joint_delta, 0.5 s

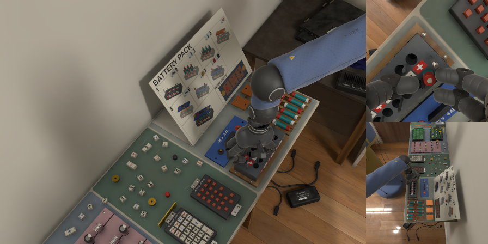R joints 92 24 -109 111 -67 -6 104, 656 -1 71, 3 9 -100, 31 95 9, 20, tips 0 -22 158, 15 20 160, -15 20 160. Torso joints 772. Base. Camera 227 318 1092, 53 -15 -83, -40 -91 -9

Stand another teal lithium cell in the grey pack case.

R535535510511490541438501t500500500i500500500m500500500 T495 B500500500
